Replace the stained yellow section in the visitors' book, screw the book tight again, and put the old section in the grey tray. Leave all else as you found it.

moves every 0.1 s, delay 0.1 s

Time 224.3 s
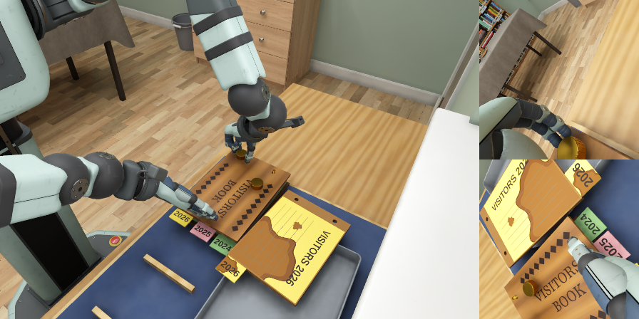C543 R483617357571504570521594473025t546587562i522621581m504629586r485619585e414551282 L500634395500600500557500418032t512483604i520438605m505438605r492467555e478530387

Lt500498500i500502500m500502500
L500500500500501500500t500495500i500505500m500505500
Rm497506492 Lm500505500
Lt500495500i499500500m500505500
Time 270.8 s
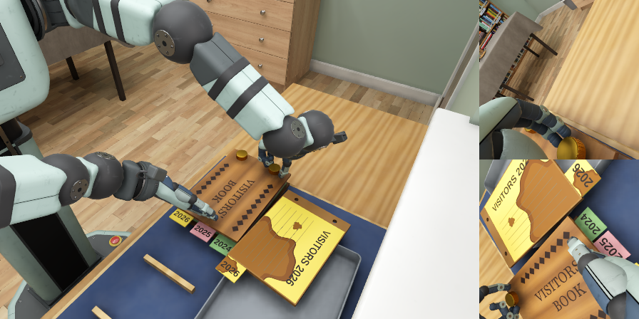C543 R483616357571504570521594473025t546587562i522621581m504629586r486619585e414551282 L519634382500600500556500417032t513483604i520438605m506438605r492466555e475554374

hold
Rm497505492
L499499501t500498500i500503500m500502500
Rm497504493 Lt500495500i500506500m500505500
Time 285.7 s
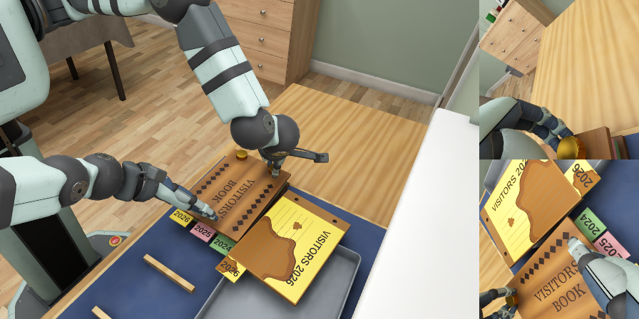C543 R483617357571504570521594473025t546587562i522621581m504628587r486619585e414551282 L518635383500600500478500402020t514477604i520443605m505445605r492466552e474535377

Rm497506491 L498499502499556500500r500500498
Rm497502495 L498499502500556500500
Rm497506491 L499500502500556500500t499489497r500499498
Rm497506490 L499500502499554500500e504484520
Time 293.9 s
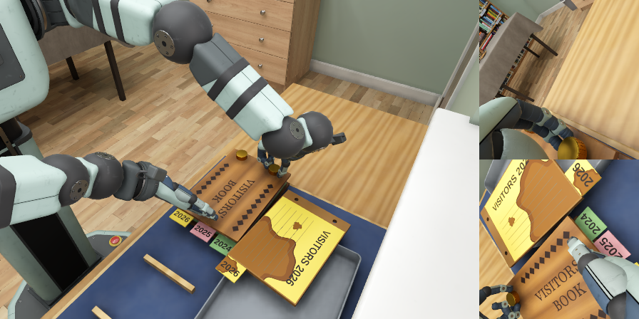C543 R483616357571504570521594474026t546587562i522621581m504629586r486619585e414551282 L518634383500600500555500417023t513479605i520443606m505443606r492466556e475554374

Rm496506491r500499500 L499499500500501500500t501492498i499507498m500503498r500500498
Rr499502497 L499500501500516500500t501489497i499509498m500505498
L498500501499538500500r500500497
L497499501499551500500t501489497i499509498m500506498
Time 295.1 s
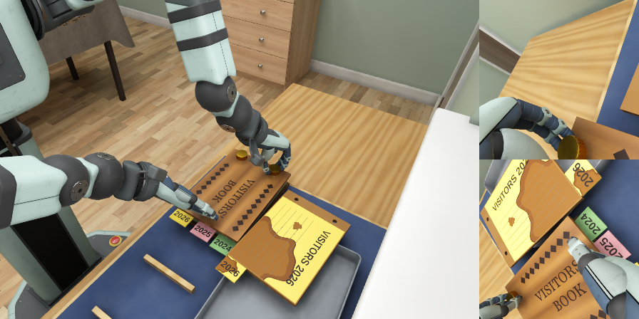C543 R483616357571504570521594474025t546587562i522621581m504629586r486619585e414551282 L518635384500600500403500476020t514476604i521443606m506444605r492466549e474521386

L499500502499548500500t499491497i498511497m499506497r500499499
Rm497509486 L500499502499544500500
Rm497506492 L500499502500529499500
L499499502500512499500
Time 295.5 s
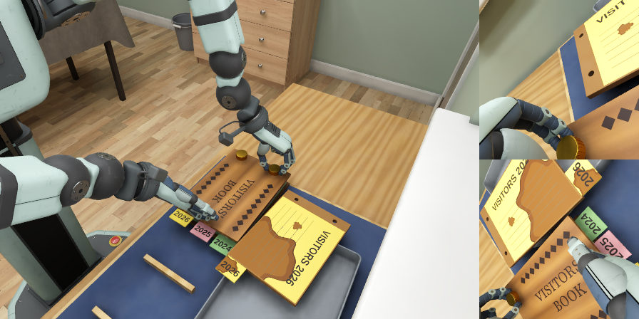C543 R483617357571504570521594474025t546587562i522621581m504629582r486619585e414551282 L519635384500600499405500532020t513476604i520443606m505444604r492465548e478519400

Rm496506494 Lm500505499r499499499
Rm496506494
L499499502t500492498i499508498m500504499
Rm496506493 Lt500497499i500503499m500502499r501500500
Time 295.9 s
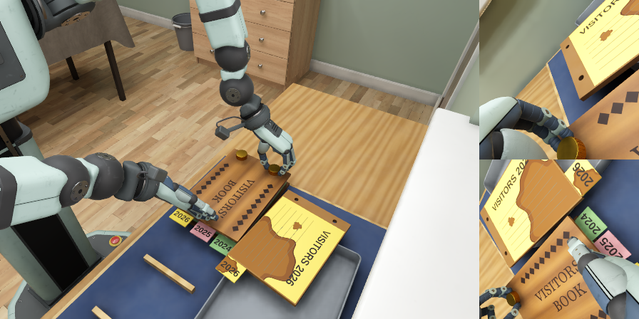C543 R483617357571504570521594474025t546587562i522621581m504628584r485619585e414551282 L518635384501600499407501536020t512476604i520443606m505444605r491464547e478519400

L499500502501497501500t501500500i500499500m500500499r501501501
Rm496506493 L498500501501482501500t500501500
Rm496506494 L498500501501466501500t500501500m500500499
L498500500501456500500t500502500i499500500m500499500
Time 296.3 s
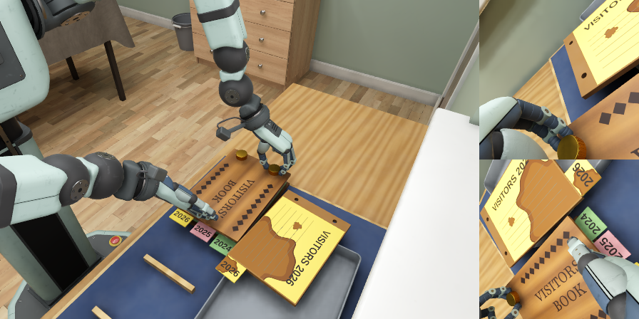C543 R483617357571504570521594473025t546587562i522621581m504629584r485619585e414551282 L518635384500600499402500520023t513477604i521441606m505442605r492465548e476519395

Rm496506493 L498500500501449500500t500503500i499498500m500498500
Rr500499500 L499500500501445500500t500503500i499497499m500498500
Rm496505493r500502497 L500499500502443500500m500498500
Rm496504494 L500499500502443500500m500499500
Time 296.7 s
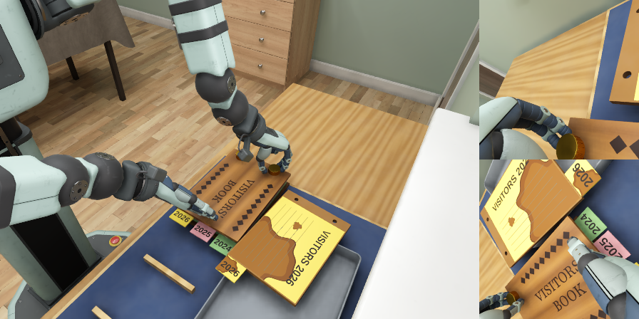C543 R483616357571504570521594474025t546587562i522621581m504629586r486618587e414551282 L518634384500600500421500439029t513480604i519438605m505439605r492465548e474524382

L500499499501443500500t500502500r500501503
Rm496503495 L500500498501443500500r500501505
Rm497506490 L500500499501443500500i500501500r500501505
L500500500501443500500r500500504
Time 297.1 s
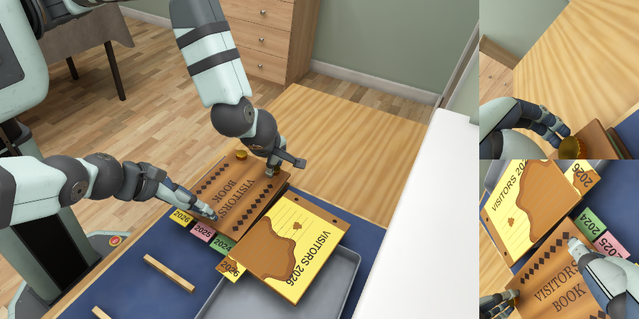C543 R483617357571504570521594473025t546587562i522621581m503627588r486619586e414551282 L518634383500600500483500401031t512482604i519437605m505439605r492466552e475538377

Rm497507489 L500500500501444500500t500501500
Rm497507489 L500499498500453500500t500501501r500500502e497543492
Rm497507489 L499499497499474500500
Rm497506489 L499497500
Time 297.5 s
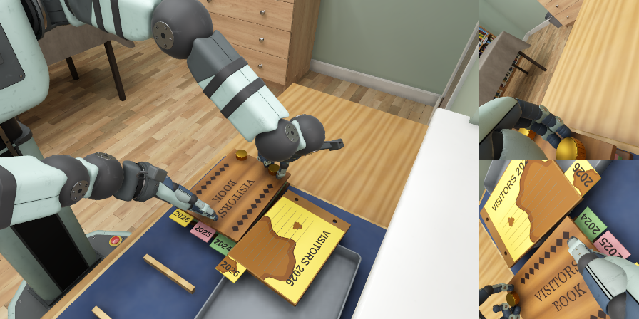C543 R483617357571504570521594474025t546587562i522621581m504628587r486619585e414551282 L519634383500600501553501415032t512483604i519438605m505439605r492466555e475553374

Rm497506488 L499499501500499500500
hold
hold
Rm497508486 L498499500t500497500i501502500m501501500
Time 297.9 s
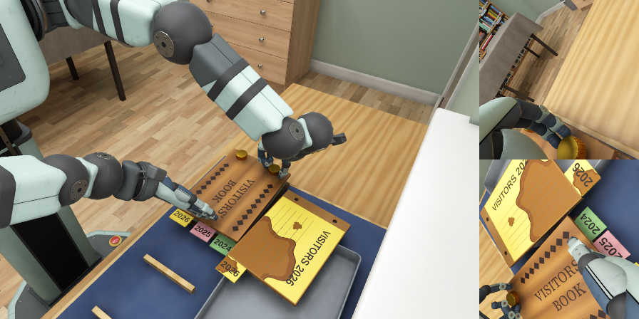C543 R483617357571504570521594474025t546587562i522621581m504628583r486619585e414551282 L519634382500600501556501417032t512483605i519438605m505439605r492466555e475554374

Rm497506492 Lt500494500i501504500m501504500
Rm497506493 Li500504500
Rm497506495 Lt500495500i500505500m500504501
L499499500499501500500i500499500m500504500
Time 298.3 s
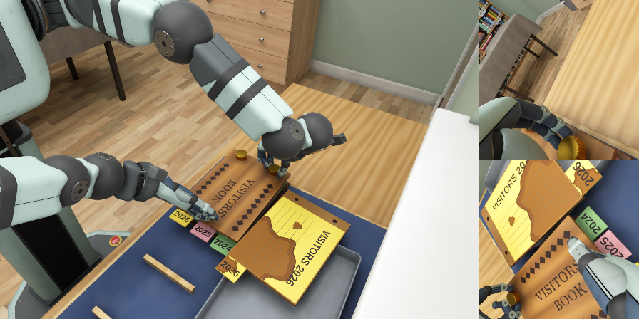C543 R483617357571503570521594474025t546587562i522621581m504629582r486619585e414551282 L518634382500600501555501417024t512478605i520441605m506442605r492466555e475554374

L499499500499505500500t501494498i499503499m500502499
Rm497506494 L498500501500524500500t501487496i499507498m499505497r500500498
L498500502500544500500i499508498
Rm497505494 L497499501500555500500r500500497
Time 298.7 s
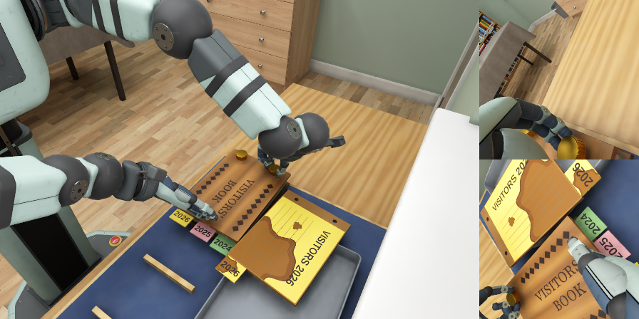C543 R483616357571504570521594474025t546587562i522621581m504629585r486619585e414551282 L518634383500600500534500406020t513476604i520442605m505443604r492466554e475545375

Rr500499500 L497499501499557499500t501487496i499508499m500505499
Rr500502497 L498499502499557500500t501485495i499509498m500506498r500500498e493461505
Rm497505494 L498499502500556500500t500484495i499510498m500507498r500500498
L499499502500557500500t500483494i499511497r500500498
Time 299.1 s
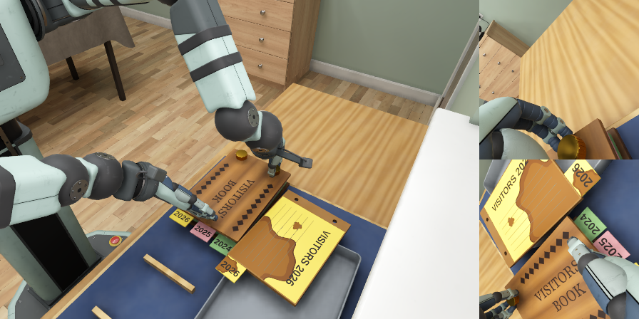C543 R483616357571504570521594473025t546587562i522621581m504629585r486618586e414551282 L518634383500600500453500412020t514475604i520442605m505444604r492466552e473528378

Rm497505494 L499500502499556500500t500482494i498512497m500508498r500500498
L499500502499554500500r500500498
L499500502499553500500
L500500502499550500500
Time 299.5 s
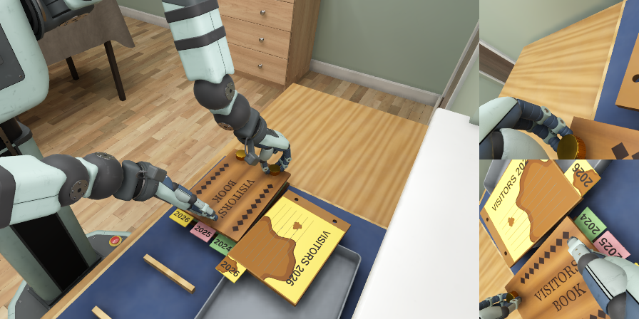C543 R483616357571504570521594473025t546587562i522621581m504629586r486619585e414551282 L518635384500600500403500474019t513474604i520441606m504443605r492466549e474520386

Rm497504494 L500499501499547500500t499484494m501509496r500499499
L501499501499538499500
Rm496505492 L500499500499521499500
L500499500m500508497r499499499
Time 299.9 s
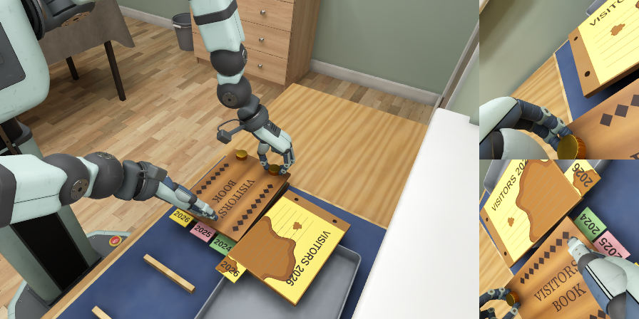C543 R483617357571504570521594473025t546587562i522621581m504628586r486619585e414551282 L518635384501600500406501534019t513475604i520442606m505444605r492465548e477519398

Rm496505493
L499499500500501500500
hold
hold
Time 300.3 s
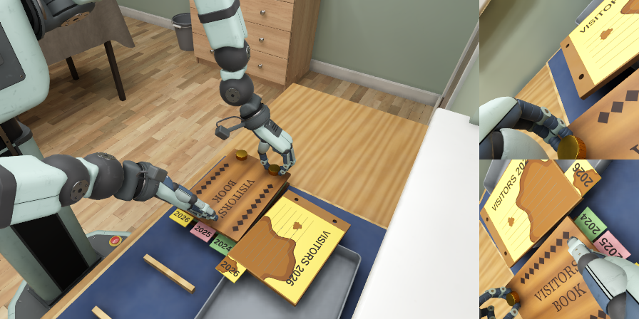C543 R483617357571504570521594473025t546587562i522621581m504628585r486619585e414551282 L518635384501600500407501537019t513475604i520442606m505444605r491464547e477519399

L499499500500499500500t499489497i499507498m500505498
Rm496506493 L499499500500496500500t500498500i500501500m500501500
L498500500501481501500t500501500i500499500m500499500
Rm496505494 L497500500501465501500
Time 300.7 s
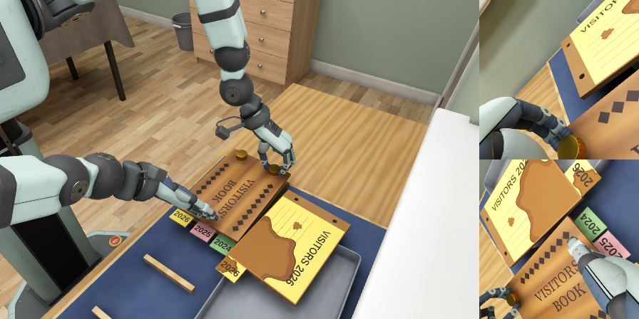C543 R483617357571504570521594473025t546587562i522621581m504629586r486619585e414551282 L518635385500600499405500531021t513476604i520441606m505443605r491464547e477519396

Rm496506493 L497500499501455500500t500501500i500499500m500499500
L498499498501449500500t500501500
L498499499501446500500t500504500i499497500m500497500
Rm497504494r500499500 L499499499501444499500
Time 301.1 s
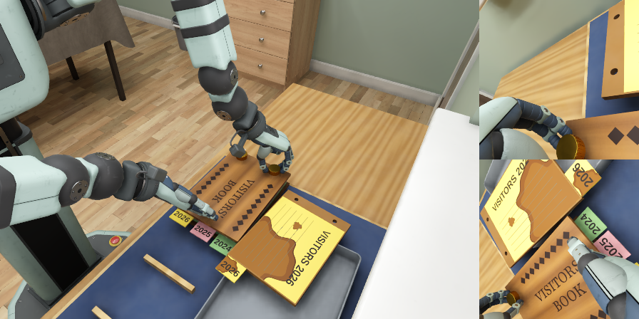C543 R483617357571504570521594474025t546587562i522621581m504629587r486619585e414551282 L518635384499600499406499465024t513477604i520439606m505441605r491464547e473522383

Rm497504495r499502497 L499499499501442499500t500503500r500500501
Rm497503495 L500499498501443500500t500503500i500501500r500501504
Rm497507490 L500499498501443500500r501502505
L500499499501443500500r501501505
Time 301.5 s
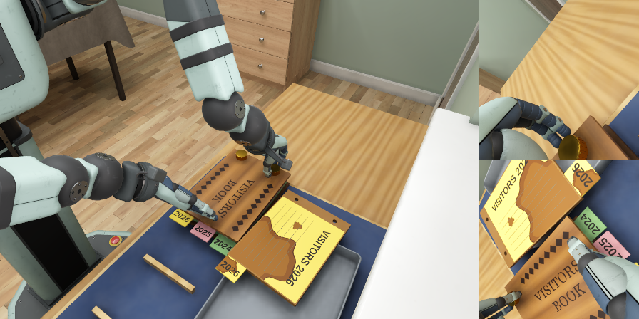C543 R483617357571504570521594473025t546587562i522621581m504628587r485619586e414551282 L518634383501600500465500407031t513481604i519437606m505438605r491465550e474534377

Rm497508490r500503496 L500500500501444501500t500501500r500500504
L500500501500443501500r500500503
Rm497507490 L500499498500454500500e498545494
Rm497507489 L499498497499477500500
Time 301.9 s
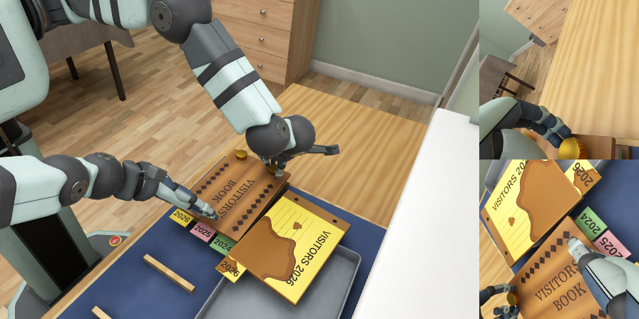C543 R483616357571504570521594474025t546587562i522621581m504629586r485619585e414551282 L518635383500600501551501414031t513482604i519438606m505438605r492466555e475553374

L499498499500494500500
hold
Rm496506491
Rm496507489
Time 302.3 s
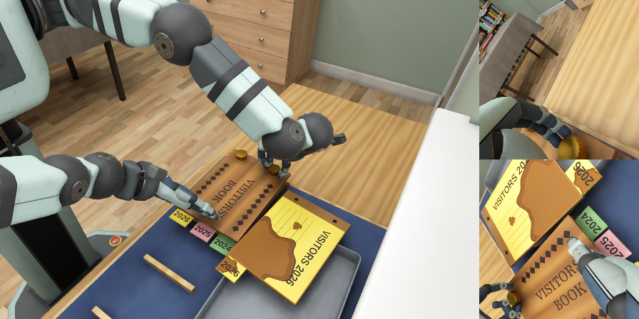C543 R483616357571503570521594474025t546587562i522621581m504629586r485619585e414551282 L519634382500600501556501417031t513482604i519438606m505438605r492466555e475554374

Rm496506490 Lt500497500i500505499m500503500
Rm497507489r500499500 Lt500496500i500507499m500505500
Rm497506490r500502497 Lt500496500
Rm496507488 L499499500499501500500t500496500i500499500m500505500
Rm496506489 Lt500497500i500499500m500499500
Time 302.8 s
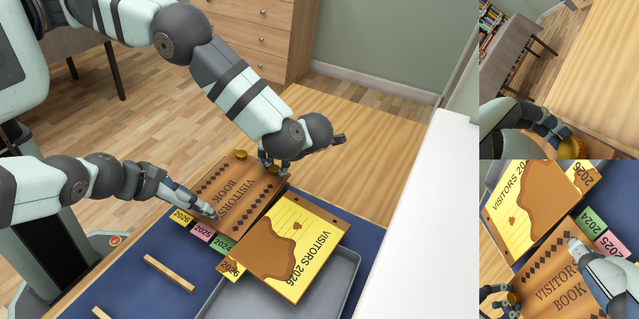C543 R483616357571503570521594474025t546587562i522621581m504629586r486618586e414551282 L518634383500600501555501417024t513479604i520442605m505442605r492466555e475554374

Rm496507488 L499499500i500503499m500502499
Rm496506489 L498499501500510500500t501491498i499508499m500506498r500500498
Rm496507487 L498499502500530500500
Rm497506488 L498499501500546499500t500490497i499507499r500500497
